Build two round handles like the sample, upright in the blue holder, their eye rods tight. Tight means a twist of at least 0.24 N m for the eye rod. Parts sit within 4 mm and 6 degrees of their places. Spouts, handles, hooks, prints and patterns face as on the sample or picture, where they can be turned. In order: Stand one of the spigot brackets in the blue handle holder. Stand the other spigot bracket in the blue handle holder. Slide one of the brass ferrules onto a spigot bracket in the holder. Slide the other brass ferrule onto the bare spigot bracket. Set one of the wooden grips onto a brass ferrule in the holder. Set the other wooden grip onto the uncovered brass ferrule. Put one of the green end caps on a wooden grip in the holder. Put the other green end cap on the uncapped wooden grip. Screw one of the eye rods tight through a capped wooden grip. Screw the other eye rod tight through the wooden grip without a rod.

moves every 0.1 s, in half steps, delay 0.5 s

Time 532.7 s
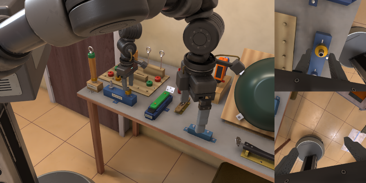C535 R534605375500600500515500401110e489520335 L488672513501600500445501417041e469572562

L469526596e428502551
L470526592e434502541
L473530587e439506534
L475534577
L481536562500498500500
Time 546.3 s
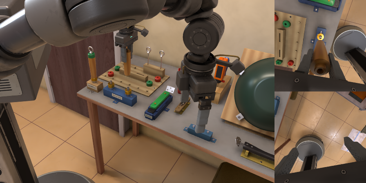C535 R534604375500600500515500401110e489520335 L488636510500600500445500416035e467542561

L500564500
L500560500
L500546500
L500532500
L498524500e505512497
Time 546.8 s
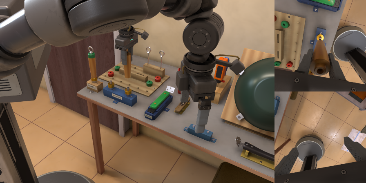C535 R534604375500600500514500401110e489520335 L488642510500600500445500416035e468547561

L498520500
L500518500
L500518502
L500516500
L500508500
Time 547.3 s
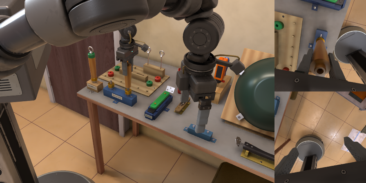C535 R534604375500600500514500401110e489520335 L488653510500600500445500416035e470555560

hold
hold
L500502500500500500510
L500502500500500500509
hold
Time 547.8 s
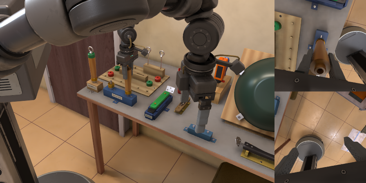C535 R534604375500600500515500401110e489519335 L488658510500600500445500416035e471558560

hold
L500492500
L498480500
L498462500
L500444500
L500434500
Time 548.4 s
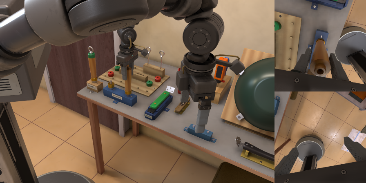C535 R534604375500600500514500401110e489520335 L489659510500600500445500416044e471559560

L500434500
L500444512
L499454532e469460525
L498470560
L495492586
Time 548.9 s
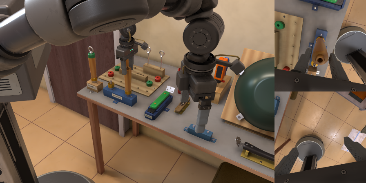C535 R534604375500600500514500401110e489519335 L488647510500600500445500416044e469551561

L495510603
L496522609
L496526605
L494526605e442518543
L494526605
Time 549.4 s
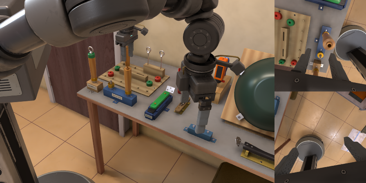C535 R534604375500600500514500401110e489520335 L488637522500600500445500416044e459544570

L496526605
L494526607
L496526605
L496526605
L495526603
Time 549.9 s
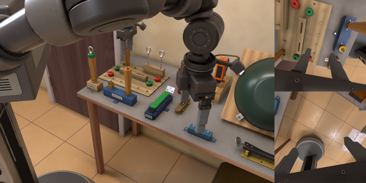C535 R534604375500600500515500401110e489520335 L487644551500600500445500416044e442549584

L495526601
L495526601
L496524593
L497522577
L499518555e502520502
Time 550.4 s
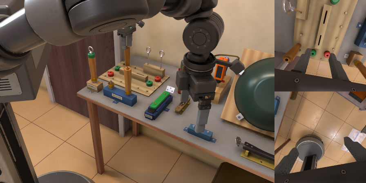C535 R534604375500600500515500401110e489520335 L485651580500600500445500416044e432555590

L500514533e502522500
L499510516
L499504506
hold
hold
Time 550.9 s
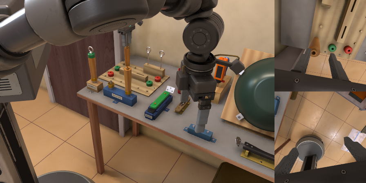C535 R534604375500600500515500401110e489520335 L484657601500600500445500416044e431559591

L500512500
L500528500
L500544500
L500554500
L500552500
L500542498
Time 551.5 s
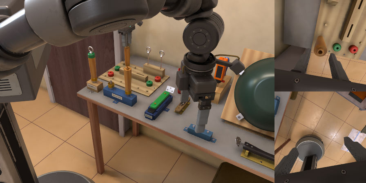C535 R534604375500600500515500401110e489520335 L484659604500600500445500416044e431562591

L500530500
L500518500
hold
L500502500
L500500500500500500483
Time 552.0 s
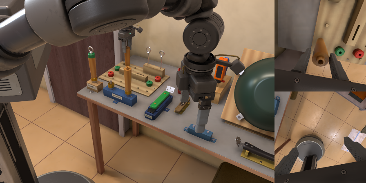C535 R534604375500600500515500401110e489520335 L484670604500600500445500416044e434568589

hold
hold
hold
hold
hold
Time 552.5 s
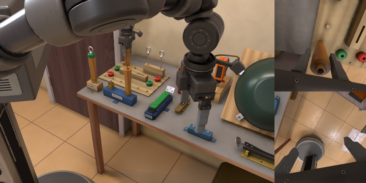C535 R534604375500600500514500401110e489520335 L484675604500600500445500416044e435571588

hold
L500500500500500500490
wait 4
L500492500
L500482500
L498470500
L499460496
L494446475
L490436454
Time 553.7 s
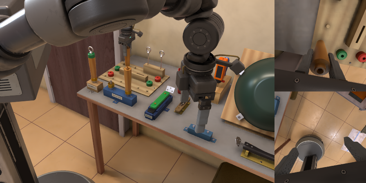C535 R534604375500600500515500401110e489520335 L484675604500600500445500416035e436571588

L484440430
L479448411
L476456403
L477462399
L477466399e498482502
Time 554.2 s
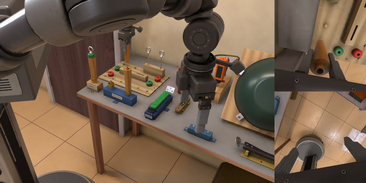C535 R534604375500600500514500401110e489520335 L484666602500600500445500416035e432566590

L475466396e509480497
L477466399e519482493
L477466397e533480485
L477466397e544466479
L477466399e551460474
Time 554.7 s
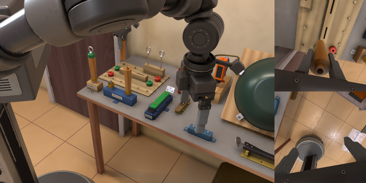C535 R534604375500600500514500401110e489520335 L479652580500600501445501416035e424560593

L475468398e558464469
L476470403e563460462
L480476415e562454456
L484482430e554464459
L488490451e538480470
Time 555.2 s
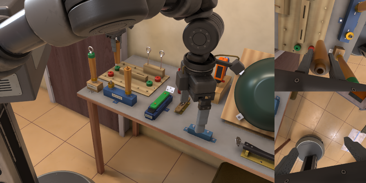C535 R534604375500600500514500401110e489520335 L472642550501600501445501416035e433551589

L493498470
L496500487
hold
hold
hold
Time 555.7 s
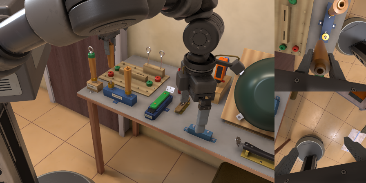C535 R534605375500600500515500401110e489520335 L467636529500600501445501416035e446543580

L500514500
L500532500
L502552500
L502562500
L500560500
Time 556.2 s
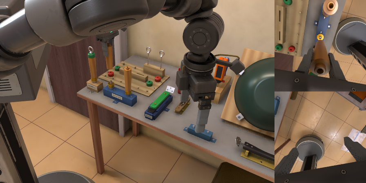C535 R534604375500600500515500401110e489520335 L466636525500600500445500416035e449542578

L500548500
L498534500
L498522500
L500518500
L500518500
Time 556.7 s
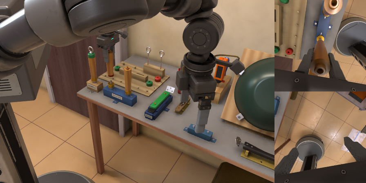C535 R534604375500600500514500401110e489520335 L466647525499600500445500416035e453553577

L500518500e505510497
L500516500e505508497
Le502504498
hold
hold
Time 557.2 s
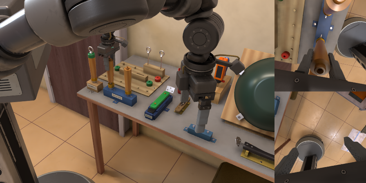C535 R534604375500600500515500401110e489520335 L466656525500600500445500416035e454558577

hold
L500502500500500500510
L500502500500500500509
hold
hold
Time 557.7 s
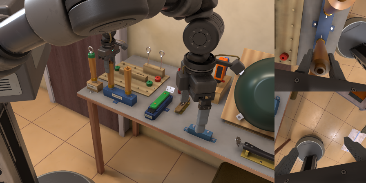C535 R534604375500600500515500401110e489520335 L466658525500600500445500416035e455559577

L500496500
L500482500
L500464500
L498440500
L500424500
L510422504e481436503
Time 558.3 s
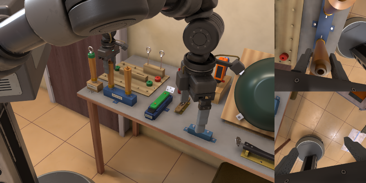C535 R534604375500600500514500401110e489520335 L466658525500600500445500416044e455559577

L521436510
L543470520
L564504527
L573536533
L577554534
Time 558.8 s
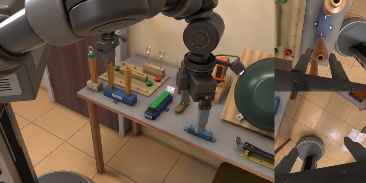C535 R534604375500600500514500401110e489520335 L466644525500600500445500416044e451547578

L577564534e529536485
L575566533e532536481
L574568531e534540477
L573568533
L573570533
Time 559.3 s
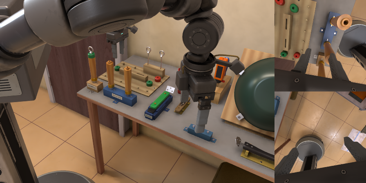C535 R534604375500600500514500401110e489520335 L481643532499600500445500416044e452549577

L570572530
L564576527
L555578524
L540572517
L525562510
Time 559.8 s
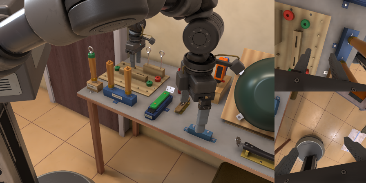C535 R534604375500600500515500401110e489519335 L501661541499600500445499416044e462560571

L511544506
L504528501
L500514500
hold
hold
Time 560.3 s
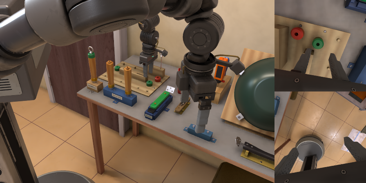C535 R534604375500600500515500401110e489519335 L516680547499600500445500416044e470574561

hold
L500510500
L500520500
L498528498
L498528498
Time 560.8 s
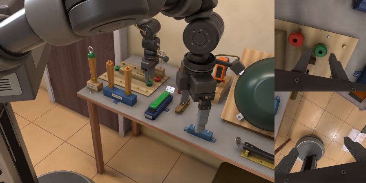C535 R534604375500600500515500401110e489519335 L517686547500600500445500416044e470577560

L500522500
L500514500
L500506500
hold
hold
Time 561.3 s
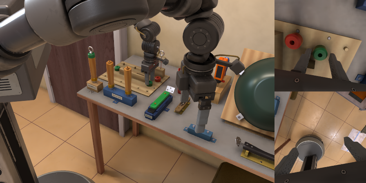C535 R534604375500600500514500401110e489519335 L517691547500600500445500416044e471581558

L500500500500500500484
hold
hold
hold
hold
hold
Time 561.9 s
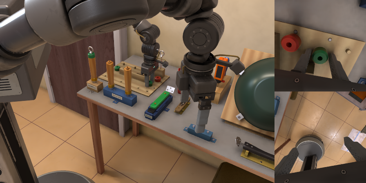C535 R534604375500600500514500401110e489519335 L517693547500600500445500416044e471582557

hold
L500500500500500500490
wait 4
L498478500
L498454498
L495426493
L486410485e487432528
L480400476e487424526
L473402467
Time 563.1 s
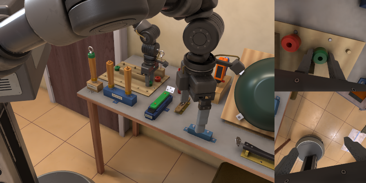C535 R534604375500600500514500401110e489520335 L516691547500600500445500416035e471581558

L467410458
L462414451
L457422446
L454426439
L452428437
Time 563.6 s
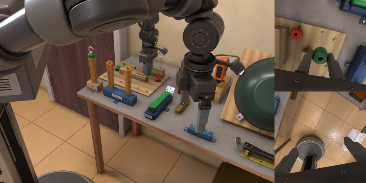C535 R534604375500600500514500401110e489519335 L513668542501600500445501416035e467564565

L452428437e500450490
L452430439e500448488
L453434441e503454484
L460446449e505462483
L469458458e505466483
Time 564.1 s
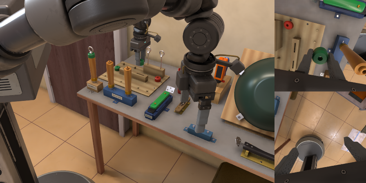C535 R534604375500600500514500401110e489519335 L501647527501600500445501416035e464551567

L479474470e505474485
L487486482e502478488
L491494490
hold
hold
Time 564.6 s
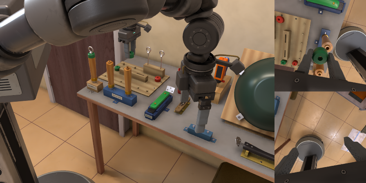C535 R534604375500600500514500401110e489519335 L491632514500600500445501416035e464541564

hold
L500516500
L500532500
L502548498
L502554498
L500548500
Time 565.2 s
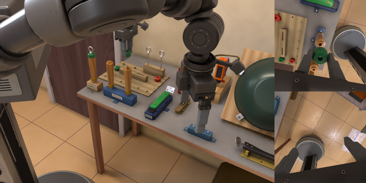C535 R534604375500600500515500401110e489520335 L488629510500600500445500416035e465536561

L500534500
L500526500
L500520500
L500516500
L500514500
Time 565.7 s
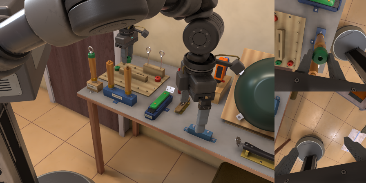C535 R534604375500600500515500401110e489520335 L488638510500600500445500416035e468543561

hold
hold
L498502502500500500510
L498502502500500500509
hold
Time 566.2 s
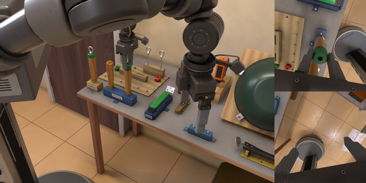C535 R534604375500600500515500401110e489520335 L489645510500600500445500416035e469549561

L500500500
L500498500
L500488500
L500474502e493474503
L498454510
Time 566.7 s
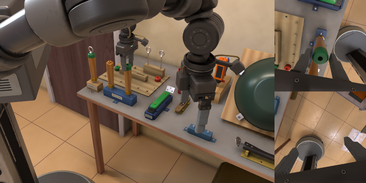C535 R534605375500600500514500401110e489520335 L488646510500600500445500416044e469549561

L494444521
L488464545
L482496568
L480526582
L479546586
